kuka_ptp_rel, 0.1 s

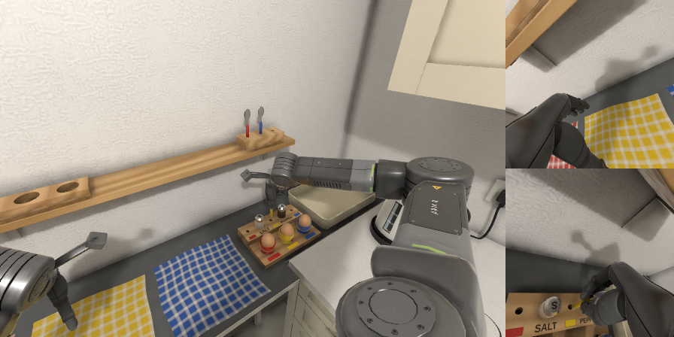R joints 63 91 -74 103 53 -63 69, 405 -573 110, 0 0 -100, 70 -71 0, 0, tips 15 38 124, 24 52 125, 6 53 125, -10 43 56, -22 42 51. L joints 53 3 -48 95 14 -103 50, 512 -17 135, 0 0 -100, -100 0 0, 96, tips 15 12 123, 21 -106 124, 4 -106 125, -13 -107 122, -28 -104 102. Torso joints 384. Base. Head -49 30. Camera 51 -72 599, 57 -65 -50, -75 -66 0

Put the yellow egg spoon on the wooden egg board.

R: PTP_REL {A1 -0.16, A2 -0.06, A3 -0.10, A4 0.01, A5 -0.18, A6 0.16, A7 0.23}
R: GRIP(0.1)
